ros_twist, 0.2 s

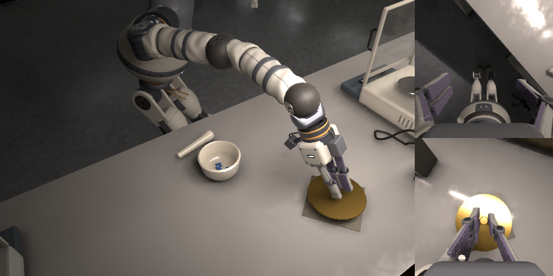R 631 -526 54, 44 -18 -88, -38 -92 0, 17. L 344 -1 265, 0 0 -100, 0 -100 0, 120. Camera 546 -1013 659, -29 66 -69, 95 31 -11

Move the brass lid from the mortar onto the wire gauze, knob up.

right_twist: {linear: {x: -0.001, y: -0.003, z: -0.055}, angular: {x: 0.00, y: 0.00, z: 0.00}}
right_gripper: {position: 0.000}
left_twist: {linear: {x: 0.000, y: 0.000, z: 0.000}, angular: {x: 0.00, y: 0.00, z: 0.00}}
left_gripper: {position: 0.120}
